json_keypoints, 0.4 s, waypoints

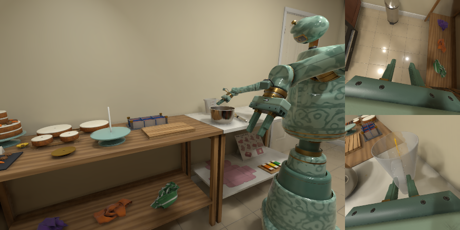R 624 -503 956, 72 41 -56, 50 -87 0, 22. L 328 573 1039, 36 37 -85, 72 -70 0, 36. Base. Camera 362 1166 1222, 41 -88 -22, -91 -42 -3
{"right": {"points": [538.4, -552.5, 1023.5, 614.0, -485.4, 955.7, 634.7, -521.5, 955.8]}, "left": {"points": [284.1, 528.4, 1141.0, 347.9, 553.7, 1038.6, 307.9, 592.7, 1038.6]}, "base": [0.0, 0.0, 0.000]}

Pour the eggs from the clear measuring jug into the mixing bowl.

{"right": {"points": [538.1, -551.1, 1005.9, 619.2, -493.2, 938.3, 629.2, -510.5, 938.4]}, "left": {"points": [283.5, 528.7, 1141.1, 347.3, 553.9, 1038.7, 307.3, 592.9, 1038.7]}}
